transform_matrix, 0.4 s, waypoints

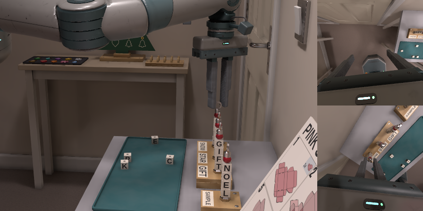R 728 -378 145, 0 0 -100, -94 -33 0, 24. L 691 -3 314, 0 0 -100, 0 -100 0, 128. Camera 485 -1440 468, 8 95 -29, 100 -9 0
right matrix: 0.331 -0.944 0.002 0.728 -0.944 -0.331 0.001 -0.378 0.000 -0.002 -1.000 0.145; gripper: 0.024
left matrix: 1.000 0.001 -0.002 0.691 0.001 -1.000 0.002 -0.003 -0.002 -0.002 -1.000 0.314; gripper: 0.128

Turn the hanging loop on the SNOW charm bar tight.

right matrix: 0.980 -0.201 -0.001 0.728 -0.201 -0.979 0.004 -0.378 -0.002 -0.003 -1.000 0.145
left matrix: 1.000 0.001 -0.001 0.691 0.001 -1.000 0.001 -0.003 -0.001 -0.001 -1.000 0.314
